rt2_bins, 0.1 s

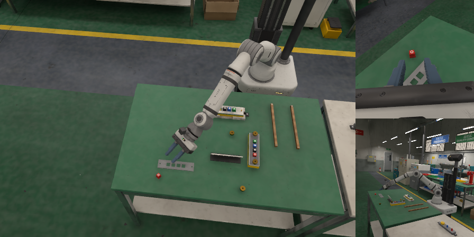R 745 -481 92, 58 -59 -57, -71 -71 0, 36. Base. Camera 1262 -397 1206, -55 -6 -83, -11 99 0

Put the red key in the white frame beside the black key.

0 135 123 127 128 127 133 171 128 128 128
